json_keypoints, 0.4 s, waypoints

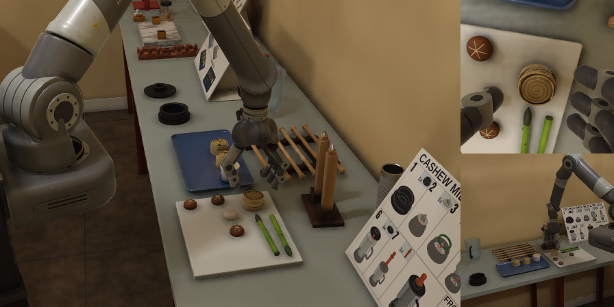R 553 70 893, 0 0 -100, 99 -17 0, 71, tips 0 -48 176, 30 46 178, 0 46 178, -30 46 178. Base. Camera -104 -1016 1672, 42 77 -49, 88 -48 0
{"arm": {"points": [553.7, 69.7, 1013.2, 508.4, 77.9, 893.3, 598.5, 62.7, 893.1], "thumb": [0.0, -48.4, 175.9], "index": [30.3, 46.2, 178.4], "middle": [0.0, 46.4, 178.2], "ring": [-30.3, 46.3, 178.4]}, "base": [0.0, 0.0, 0.000]}

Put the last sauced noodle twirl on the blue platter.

{"arm": {"points": [552.9, 63.2, 1012.8, 507.0, 70.9, 893.0, 597.6, 55.6, 892.6], "thumb": [0.0, -48.9, 176.0], "index": [30.3, 46.6, 178.5], "middle": [0.0, 46.7, 178.3], "ring": [-30.3, 46.7, 178.5]}, "base": [0.1, 0.0, 0.000]}
